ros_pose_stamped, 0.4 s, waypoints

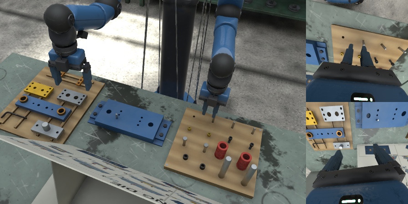R 557 -247 216, 10 0 -100, 0 100 0, 94. L 447 209 62, 2 -1 -100, 13 99 -1, 25. Base. Camera 1112 138 842, -64 -14 -75, -22 98 1
right_pose: {position: {x: 0.5570, y: -0.2469, z: 0.2161}, orientation: {x: 0.000, y: 0.999, z: -0.002, w: 0.048}}
right_gripper: {position: 0.0940}
left_pose: {position: {x: 0.4467, y: 0.2086, z: 0.0624}, orientation: {x: 0.067, y: 0.998, z: -0.003, w: 0.010}}
left_gripper: {position: 0.0254}
base: {forward: 0.0000, left: 0.0000, turn_left: 0.000}

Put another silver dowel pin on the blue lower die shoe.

right_pose: {position: {x: 0.5576, y: -0.2463, z: 0.2162}, orientation: {x: 0.000, y: 0.999, z: -0.002, w: 0.048}}
left_pose: {position: {x: 0.4433, y: 0.2325, z: 0.0624}, orientation: {x: 0.067, y: 0.998, z: 0.001, w: 0.009}}
base: {forward: -0.0005, left: 0.0001, turn_left: 0.000}
